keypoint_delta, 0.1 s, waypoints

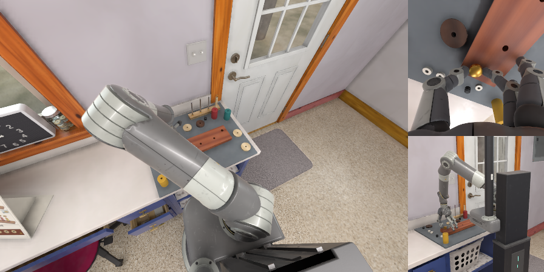R -184 816 477, 0 100 0, 79 0 -62, 28, tips 0 -27 176, 30 94 177, 0 24 178, -30 94 176. Base. Head -15 56. Camera 1661, 0 82 57, 100 0 0

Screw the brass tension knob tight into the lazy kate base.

R501501501487499485512499513t500497500i500500500m500501500r500500500 B500500500 E501500
